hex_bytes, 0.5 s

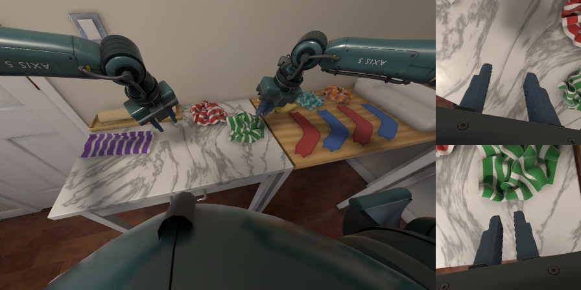R 151 301 413, -23 95 23, 97 20 16, 15. L -157 292 345, 3 94 33, 78 -23 58, 39. Base. Head -11 49. Camera 1308, 0 75 66, 100 0 0

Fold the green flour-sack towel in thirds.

869A5D8DE9177658BCE896B0AF392C77171C4419E3800800800800800
